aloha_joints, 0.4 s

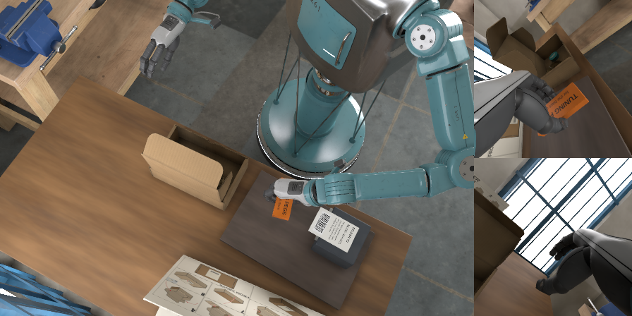R joints 82 57 -90 121 -1 -44 84, 579 -146 271, 57 23 -79, 73 30 61, 54, tips 15 12 124, 21 82 125, 4 82 125. L joints 34 62 -39 105 76 -52 -23, 473 288 102, 1 1 -100, -65 76 0, 40, tips 15 -19 124, 21 -74 125, 4 -74 125. Torso joints 263. Base. Camera 820 482 1252, -25 -29 -92, -81 59 3
[0.597, 1.079, -0.677, 1.839, 1.325, -0.905, -0.406, 0.42, 0.015, -0.019, 0.124, 0.021, -0.074, 0.125, 0.004, -0.074, 0.125, 1.430, 0.986, -1.567, 2.120, -0.025, -0.762, 1.474, 0.56, 0.015, 0.012, 0.124, 0.021, 0.082, 0.125, 0.004, 0.082, 0.125, 0.263, 0.000, 0.000, 0.000]

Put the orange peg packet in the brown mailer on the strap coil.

[0.683, 0.855, -0.732, 2.018, 0.824, -1.122, 0.244, 0.26, 0.015, -0.029, 0.123, 0.021, -0.068, 0.124, 0.004, -0.070, 0.124, 1.430, 0.986, -1.567, 2.120, -0.025, -0.761, 1.474, 0.57, 0.015, 0.012, 0.124, 0.021, 0.082, 0.125, 0.004, 0.082, 0.125, 0.263, 0.000, 0.000, 0.000]
